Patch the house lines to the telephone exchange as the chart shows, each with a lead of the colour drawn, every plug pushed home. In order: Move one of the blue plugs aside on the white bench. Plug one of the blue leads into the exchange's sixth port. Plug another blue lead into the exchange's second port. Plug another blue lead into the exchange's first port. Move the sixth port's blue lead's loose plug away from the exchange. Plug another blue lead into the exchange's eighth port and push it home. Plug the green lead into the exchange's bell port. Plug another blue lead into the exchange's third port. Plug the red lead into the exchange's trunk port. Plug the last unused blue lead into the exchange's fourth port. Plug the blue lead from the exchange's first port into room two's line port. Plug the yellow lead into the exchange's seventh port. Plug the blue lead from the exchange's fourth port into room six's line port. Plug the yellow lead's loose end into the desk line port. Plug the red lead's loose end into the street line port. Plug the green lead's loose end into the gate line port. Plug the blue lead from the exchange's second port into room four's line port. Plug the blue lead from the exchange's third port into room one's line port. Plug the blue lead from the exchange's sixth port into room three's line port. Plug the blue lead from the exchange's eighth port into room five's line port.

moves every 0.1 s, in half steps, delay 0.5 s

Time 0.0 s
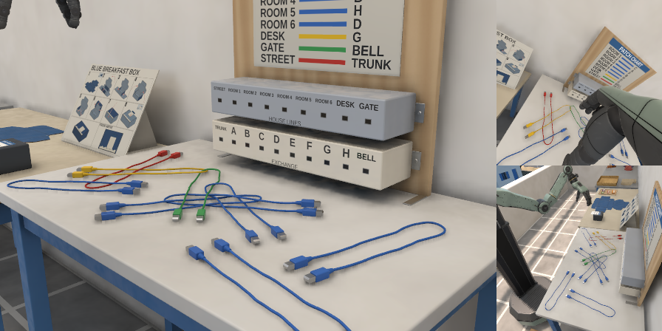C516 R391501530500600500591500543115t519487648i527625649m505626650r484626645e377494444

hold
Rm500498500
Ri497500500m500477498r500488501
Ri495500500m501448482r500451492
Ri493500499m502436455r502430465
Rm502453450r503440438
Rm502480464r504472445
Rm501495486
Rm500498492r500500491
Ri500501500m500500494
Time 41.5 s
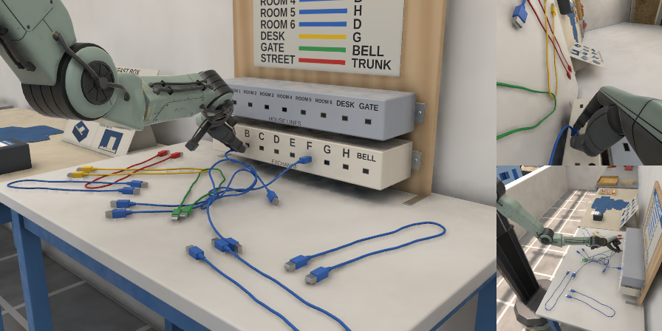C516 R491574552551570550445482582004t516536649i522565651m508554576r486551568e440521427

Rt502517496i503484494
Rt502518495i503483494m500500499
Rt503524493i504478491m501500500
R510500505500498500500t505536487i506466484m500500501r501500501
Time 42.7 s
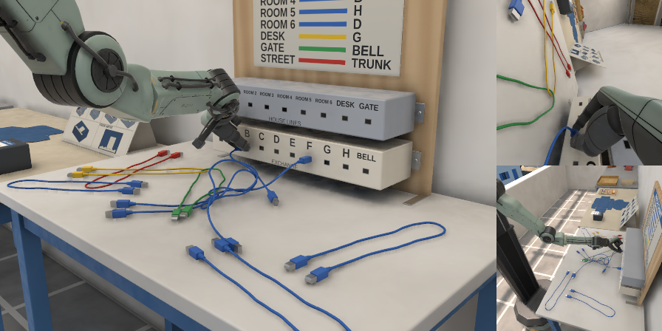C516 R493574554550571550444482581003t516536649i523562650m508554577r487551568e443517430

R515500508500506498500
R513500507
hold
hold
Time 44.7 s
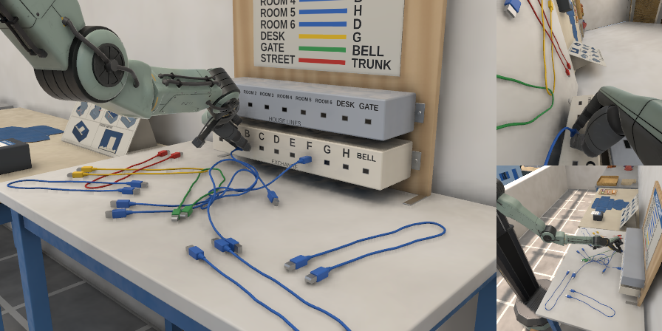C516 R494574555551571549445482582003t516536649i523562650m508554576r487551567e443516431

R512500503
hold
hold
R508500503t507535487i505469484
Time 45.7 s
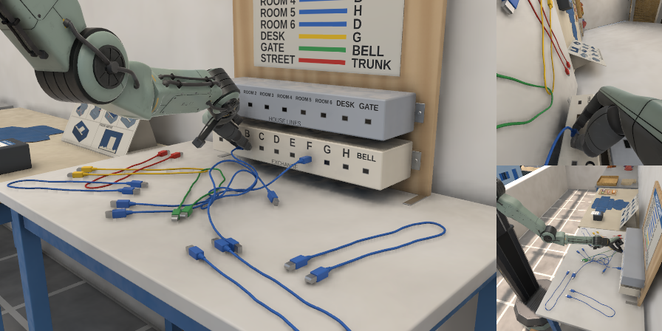C516 R494574555551570549446482582003t515536649i523562650m508554576r487551567e443517431

R485468486t502496499i499508499m500499504r500499503
R476458483498502502500t503495500i498515499m500498508r500498507
R465460486494504503500t503495500i498514500m500497506r500497508
R452474499483506508500t502499500m500500506r500498507
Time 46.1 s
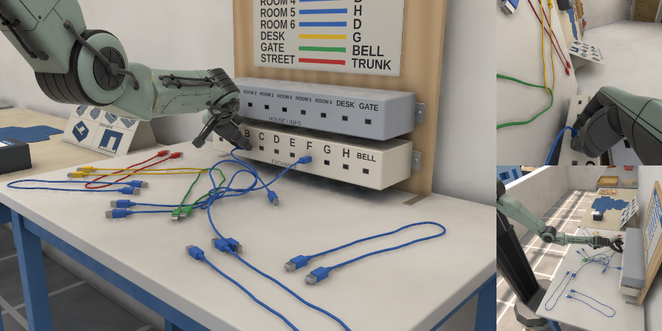C516 R494574555551571549446482582006t515534649i523565651m508554576r487551567e443517430

R442490514471510511500t501501500m499501506r500500505
R434504517465518508500t501503500i499500500m499502504r500500504
R431514511465524506500t501503500m500500503
R427520505465526504500m500500502
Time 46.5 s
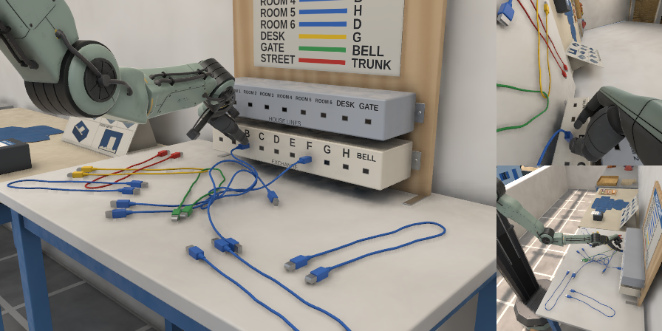C516 R489567552551571548447483583015t517530649i522575649m508552582r487549572e438522426

R426518496470530499500
R425522482477536492500
R424526474483540486500
R423524470496540481500
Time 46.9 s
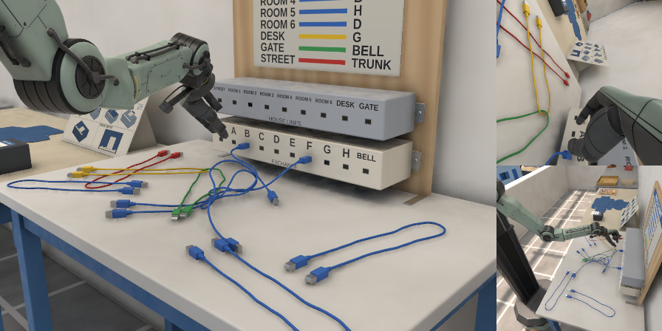C516 R478566553550581530454496589018t519530649i521581650m508552588r487548578e435519431

R421524468508538479500
R419526465514536477500
R419524465519532476500
R417524465523530472500
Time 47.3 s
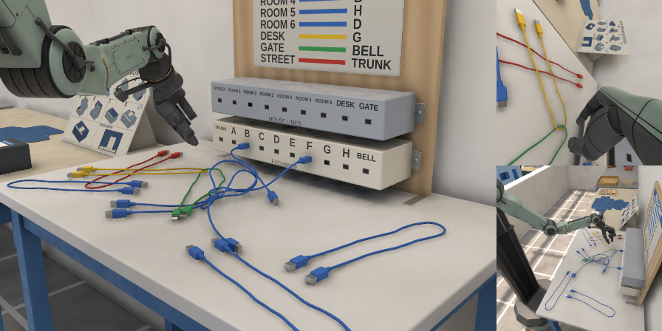C516 R460571549555583496480518596016t519532649i520580650m508552589r487548580e422516440

R423522470521524474500
R438516477516516478500
R459510486510510485500
R483504492
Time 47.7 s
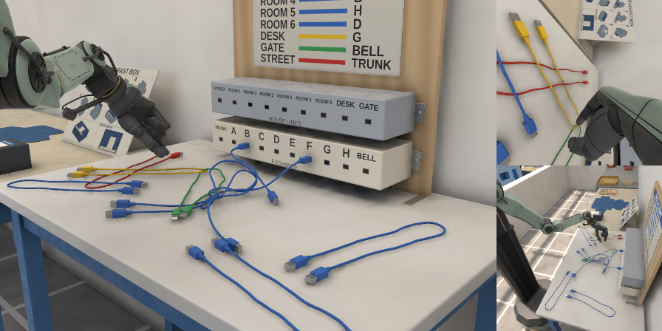C516 R446575543563576484508514599016t519532649i520580650m508552589r487548580e411520436

hold
R502502498
R502502500500500500500
R500500500
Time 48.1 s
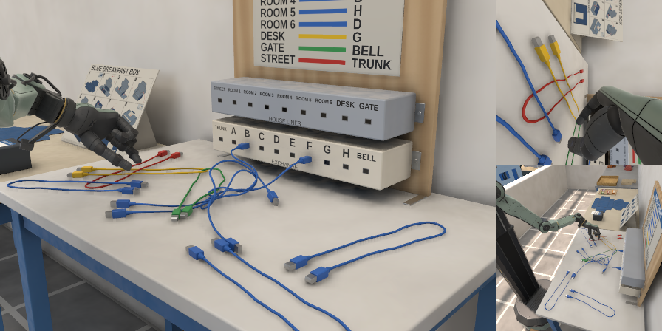C516 R430579536573566484527494596016t520532649i520580650m508552589r487548580e400521432

hold
R504504498
R513514495500496500500
R517522492500494500500
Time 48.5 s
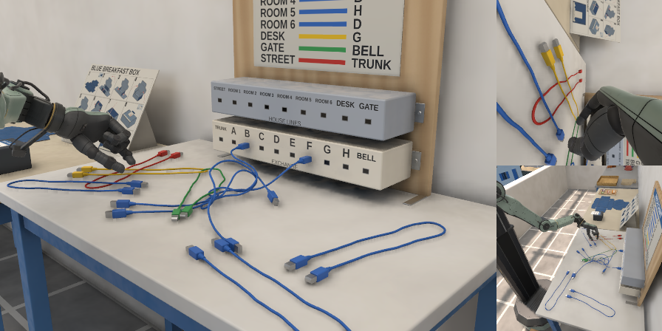C516 R428579535574565483528492596016t520532649i520580650m508552589r487548580e398521433

R519524492500494500500
R517524494500494500500
R511526495
R506524497500498500500
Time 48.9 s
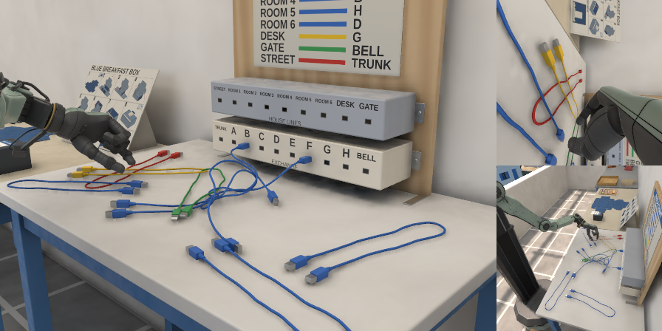C516 R428580535575564483528492596016t520532649i520580650m508552589r487548580e398521433

R502522498500498500500
R500516500
R500508500
Rt502501500
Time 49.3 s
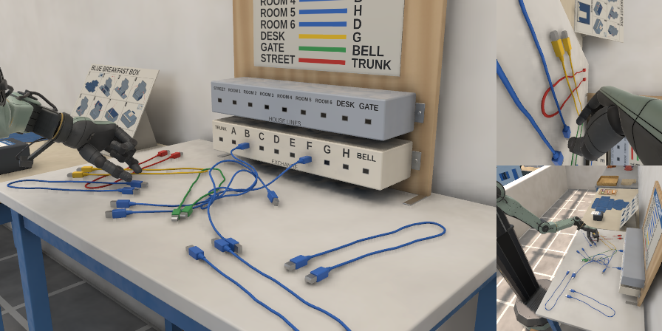C516 R432585533575564486524492597016t520532649i520580650m508552589r487548580e400523430

Rt503501500
Rt504501500
Rt503503500i500498500
Rt502505500i500497500
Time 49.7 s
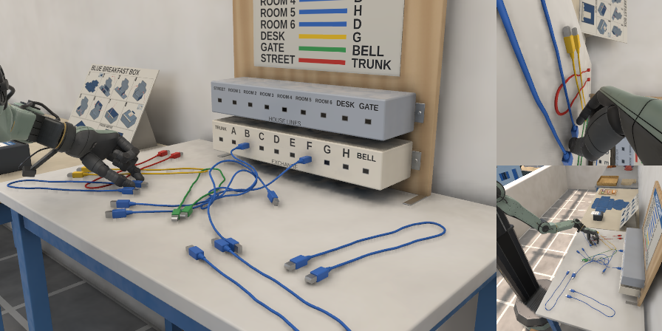C516 R433589533576564487523492597016t517532648i520580650m508552589r487548580e401522431

Ri500497500
Rt502505500i500496500
Rt503504500i500496500
Rt503504500i500496500
Rt503505500i500496500
Rt503505500i500496500
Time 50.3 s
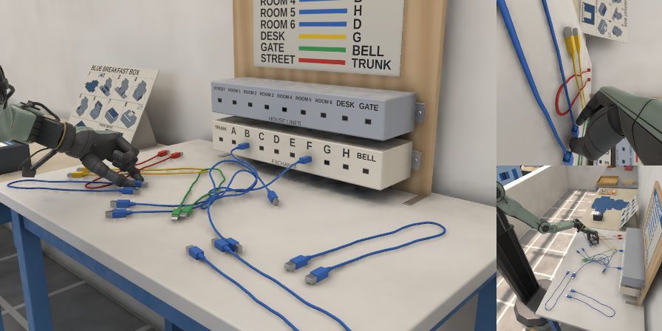C516 R433590533576564487523493597012t517534648i520578650m508552589r487548580e401523431

Rt503505500i501495500
Rt503505500i501495500
Rt503505500i501494500
Rt502503499i500496499
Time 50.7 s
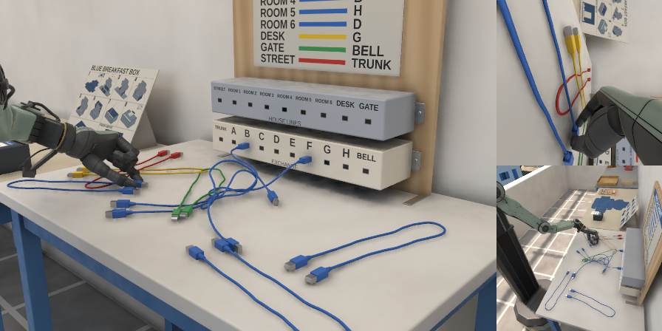C516 R433590533576564487523493597007t517537649i521574650m508552589r487548580e401523431

Rt503509497i502490496m500500497r500501498
Rt503514495i502485494m500500496r500500496
Rt503515495
Ri503485495m500500496r500500496
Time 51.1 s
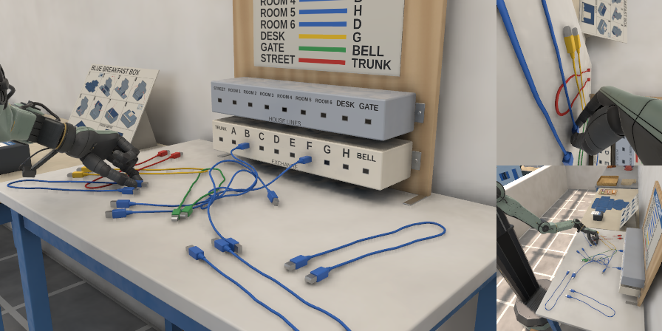C516 R433589533576564488523492597002t517541649i521572651m508552589r487548580e401523430

Rm500500496r500500497
Rm500500496r500500497
Rm500500496r500501497
R500494498
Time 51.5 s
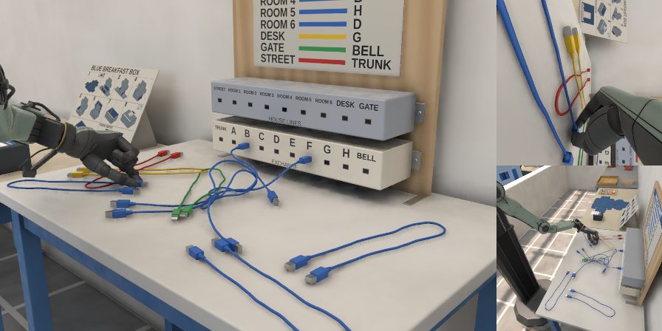C516 R433589533576564488522492597000t518542648i521571650m508553586r487548577e401523430

R500474498m500500496r500501497
R502454502t502512497i501487496r500501497
R504446502t502507498i500491497m500501497r500501497
R512444503496496504500t502505499i500493498r500501498
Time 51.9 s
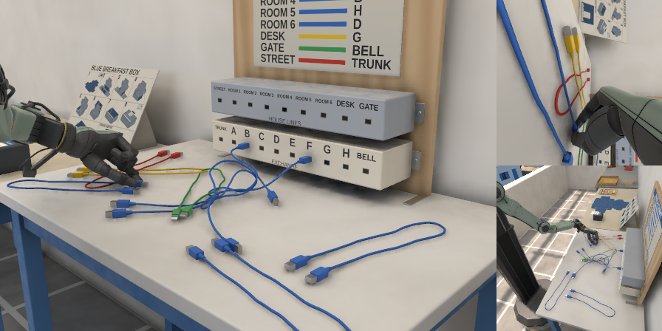C516 R433589533576564488523492597000t518542648i522571650m508553582r487548573e401523430

R521444508493492507500t502508498i501491497r500501499
R535444516489490511500t502510497i501490497
R550440521482484516500t502512496i502489496
R560434526478476520500t502513496i502487496
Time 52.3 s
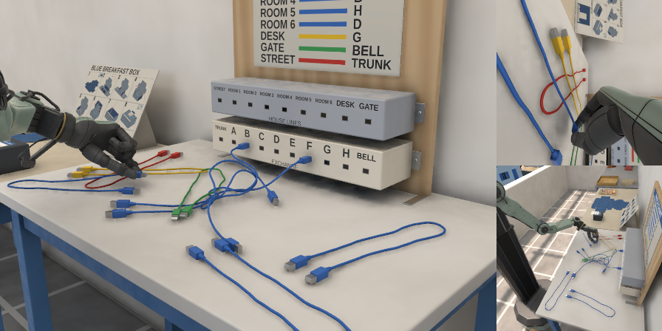C516 R433583534575565488522492597001t518542648i522570650m508553578r487550569e401524428

R565432529478470520500t502514496i502486495
R567432533478468518500t502515496i502485495m500500499
R567440533484462516500
R569448533492456517500
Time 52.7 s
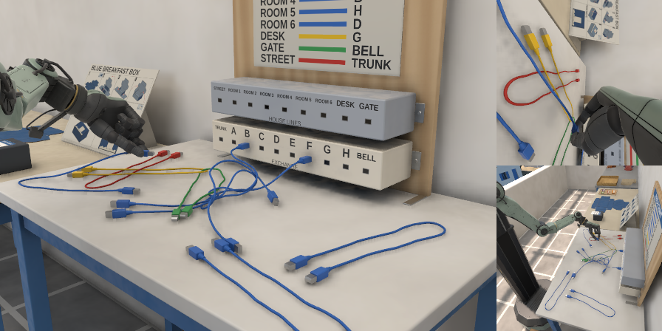C516 R440569537571570488514503599001t518541648i521570650m508554576r487551568e407525428

R569460531500452518500
R568476527513454513500
R568494519525456507500
R565510509532462501500
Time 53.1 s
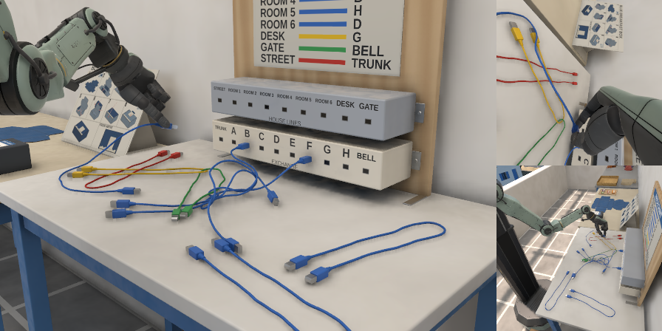C516 R452556543564576492491518598001t518542648i521570650m508554576r487551568e414521434

R557528496535472496500
R550542487535478492500
R546552485533482489500
R537558494527488491500
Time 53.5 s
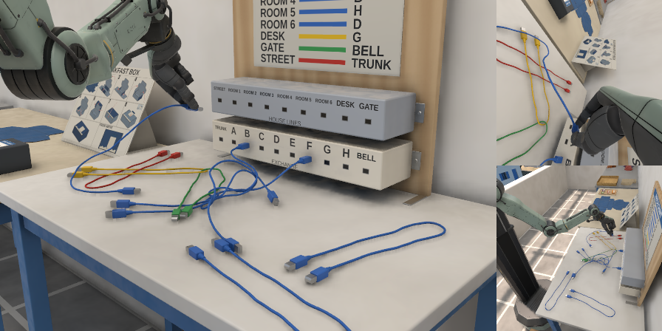C516 R469549552554582521452509587001t518542648i521570650m508554576r487551568e431517436

R524566504519492492500
R508566517511496495500
R496562524
R492552523
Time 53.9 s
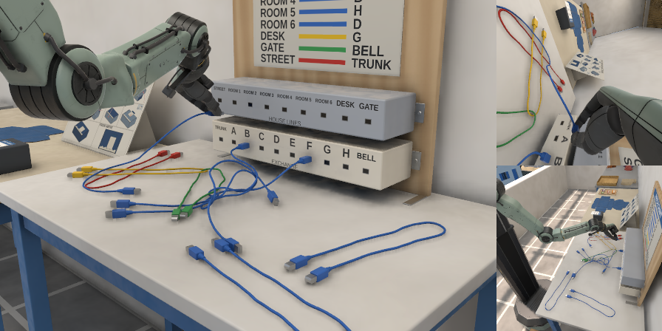C516 R480555552551570550437491577001t518542648i521570650m508554575r487551568e436523425

R490540517
R493522507
hold
Rt502512496i502487496r500501500
